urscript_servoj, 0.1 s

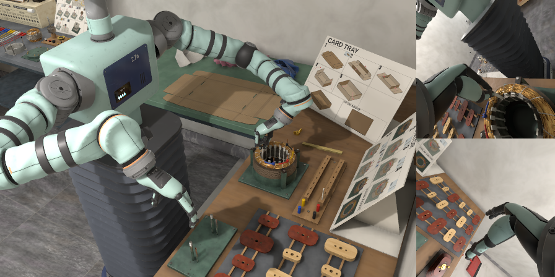R joints 51 88 -35 120 98 -86 74, 457 -324 1166, 0 0 -100, 100 0 0, 81, tips 13 -10 103, 18 89 104, 3 90 105. L joints 47 48 -49 80 143 -111 -62, 411 202 936, -7 -8 -99, 64 76 -11, 0, tips 13 -32 104, 14 -44 105, 6 -37 59. Torso joints 344. Base. Camera 835 -728 1765, -45 65 -61, 85 52 -7
servoj([0.8982, 1.5399, -0.6058, 2.0954, 1.7062, -1.5010, 1.2844]) # right
rq_move(0) # right
set_thumb([0.013, -0.010, 0.103]) # right
set_index([0.018, 0.089, 0.104]) # right
set_middle([0.003, 0.090, 0.105]) # right
servoj([0.8236, 0.8357, -0.8546, 1.3887, 2.5031, -1.9290, -1.0888]) # left
rq_move(255) # left
set_thumb([0.013, -0.032, 0.104]) # left
set_index([0.014, -0.044, 0.105]) # left
set_middle([0.006, -0.037, 0.059]) # left
set_torso([0.344])
set_base([0.000, 0.000, 0.0000])

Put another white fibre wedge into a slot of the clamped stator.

servoj([0.8147, 0.8300, -0.8534, 1.3815, 2.4908, -1.9250, -1.1008]) # left
rq_move(253) # left
set_thumb([0.014, -0.035, 0.104]) # left
set_index([0.015, -0.040, 0.104]) # left
set_base([0.000, 0.000, -0.0002])
